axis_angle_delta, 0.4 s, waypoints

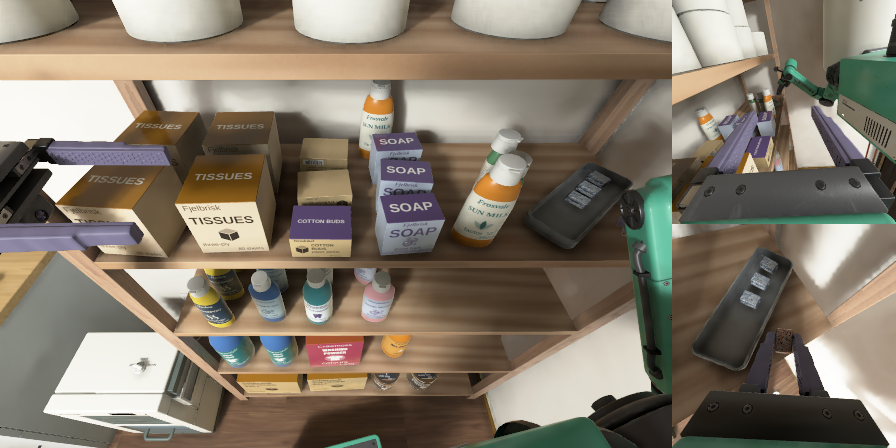R 321 -546 388, 38 -53 -75, -73 -67 11, 26. L 348 108 563, -13 -99 -7, -99 13 -7, 80. Camera 129 -17 734, 64 -14 -75, -21 -98 0

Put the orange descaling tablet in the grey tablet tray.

right position: 6.9 3.3 -0.8; rotation: 0.46 -0.04 0.89 14.6; gripper: 2.2
left position: 0.0 0.0 0.0; rotation: 0.19 -0.95 -0.26 0.1
